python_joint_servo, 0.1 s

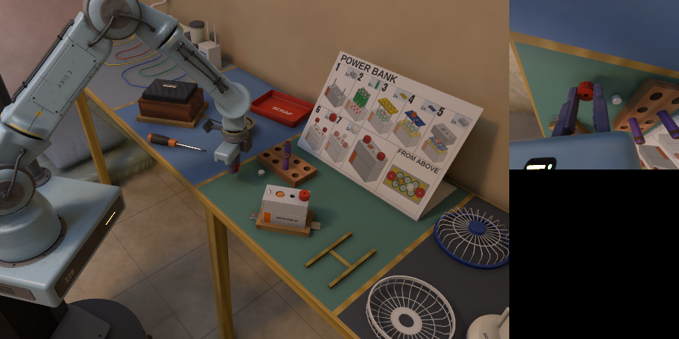R joints -53 43 -19 101 9 46 22, 459 342 44, 0 0 -100, 19 98 0, 21. Torso joints 501. Base. Camera 706 -486 725, -18 76 -63, 97 23 0
arm.servo_j([-0.932, 0.751, -0.326, 1.764, 0.150, 0.796, 0.391])
arm.gripper.move(0.021)
torso.move(0.501)
base.move(0.000, 0.000, 0.000)

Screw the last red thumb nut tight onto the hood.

arm.servo_j([-0.888, 0.677, -0.292, 1.746, 0.038, 0.883, 0.226])
arm.gripper.move(0.015)
